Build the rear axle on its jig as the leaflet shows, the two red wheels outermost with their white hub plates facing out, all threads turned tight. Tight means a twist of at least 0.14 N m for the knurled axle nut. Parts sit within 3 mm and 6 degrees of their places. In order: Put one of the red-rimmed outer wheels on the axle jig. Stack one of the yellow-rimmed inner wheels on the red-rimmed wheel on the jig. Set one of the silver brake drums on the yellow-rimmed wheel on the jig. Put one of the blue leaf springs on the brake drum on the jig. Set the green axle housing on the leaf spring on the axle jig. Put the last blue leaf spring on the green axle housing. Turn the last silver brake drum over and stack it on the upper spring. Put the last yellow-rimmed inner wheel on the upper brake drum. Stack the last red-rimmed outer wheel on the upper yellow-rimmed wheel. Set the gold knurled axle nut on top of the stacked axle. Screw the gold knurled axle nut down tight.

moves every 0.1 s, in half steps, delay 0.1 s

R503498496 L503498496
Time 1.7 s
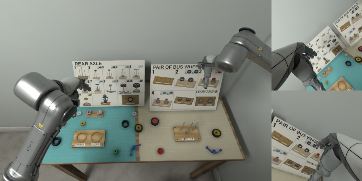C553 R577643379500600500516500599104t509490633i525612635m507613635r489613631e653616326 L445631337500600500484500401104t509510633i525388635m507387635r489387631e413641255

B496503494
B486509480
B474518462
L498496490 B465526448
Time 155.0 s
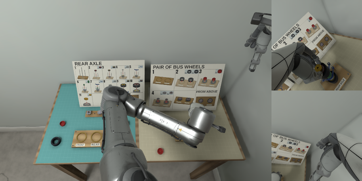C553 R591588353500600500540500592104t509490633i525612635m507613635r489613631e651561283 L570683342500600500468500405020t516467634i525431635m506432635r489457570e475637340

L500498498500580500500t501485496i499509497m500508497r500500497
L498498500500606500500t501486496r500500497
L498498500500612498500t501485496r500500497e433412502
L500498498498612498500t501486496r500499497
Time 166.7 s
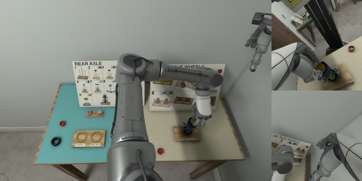C553 R592588353500600500540500592104t509490633i525612635m507613635r489613631e651561283 L571684343500600500489500599015t516465634i526431636m507437634r488453560e492605350

L494498497500530500500t502469486
L494498497502530500500t502468486
L494498497502530500500t501469486
L494498497500526500500t501469486
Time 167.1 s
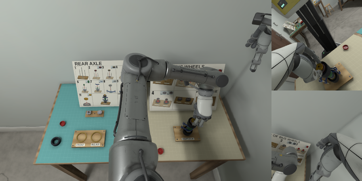C553 R592589353500600500540500592104t509490633i525612635m507613635r489613631e652560283 L571684343500600500508500600015t516464634i526430636m507437634r488453560e497605350

Lt501469486
Lt501469486i496523491m499507497
L492498499502502502500t501469486m499506497
Lt501469486
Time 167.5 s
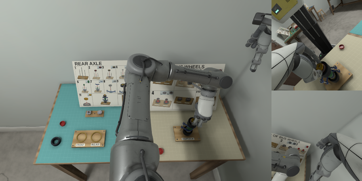C553 R592588353500600500540500592104t509490633i525612635m507613635r489613631e652560283 L572684343501600499519501598014t516464633i526430636m507438633r488453560e500605350

Lt501469486
L492498499500502500500t501469486m500505498
L492498499500510500500t501469487
L492498499502518500500t500469487
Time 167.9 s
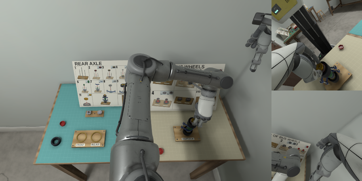C553 R592588353500600500540500592104t509490633i525612635m507613635r489613631e652560283 L571684343500600499521501598014t516464633i525430636m506439633r488453560e500605350

L492498499502522500500t500469487
L494498499502518500500t500469487i498524491m501504498
Lt500469486
L492498501t500469486m500503498
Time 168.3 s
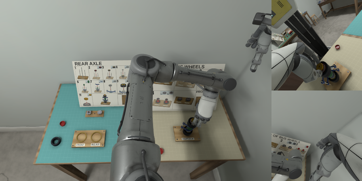C553 R592588353500600500540500592104t509490633i525612635m507613635r489613631e652560283 L572684342500600500534500594013t516464633i524430636m506440633r488453560e503606350

Lt499470487m500502499
Lt499469487
Lt499481493i498515495m500501499
L492496501t500497499i499503499m500500499
Lt500501500i500499500m500500499
L492494501m500499500
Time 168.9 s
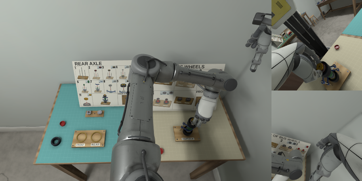C553 R592588353500600500540500592104t509490633i525612635m507613635r489613631e652560283 L572684342500600500535500594015t516465634i526429636m506439633r488453560e503606350

L492492501t500501500i500499500
L492486501m500499500
L492476499t500503500i499497500m501496500e506486501
L494458499500500500500t499507500i499494500m501490500r500502504e500470502
